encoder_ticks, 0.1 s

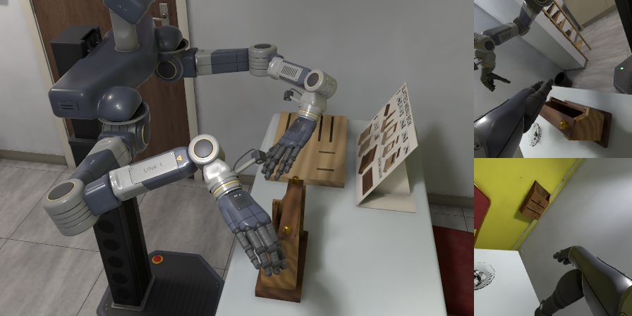R joints 89 92 -73 105 40 -79 65, 473 -541 376, 27 -32 -91, 58 -70 42, 96, tips 15 -12 123, 21 106 124, 4 106 125, -13 107 122, -28 104 102. L joints 1 93 -82 49 125 -81 -87, 507 -118 285, 13 -18 -97, 66 75 -5, 29, tips 56 -104 75, 27 -143 97, 4 -153 102, -17 -140 104, -40 -123 85. Torso joints 552. Base. Camera 547 -1199 1084, -15 80 -58, 99 16 -3
3056,3095,1223,3245,2508,1146,2786,96,15,-12,123,21,106,124,4,106,125,-13,107,122,-28,104,102,2054,3104,1113,2602,3476,1123,1055,29,56,-104,75,27,-143,97,4,-153,102,-17,-140,104,-40,-123,85,552,0,0,2048

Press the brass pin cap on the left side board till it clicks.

3056,3095,1223,3245,2508,1146,2786,96,15,-12,123,21,106,124,4,106,125,-13,107,122,-28,104,102,2083,3085,1123,2644,3476,1175,1111,30,56,-104,75,26,-143,97,4,-153,102,-17,-145,97,-40,-123,85,552,0,0,2048
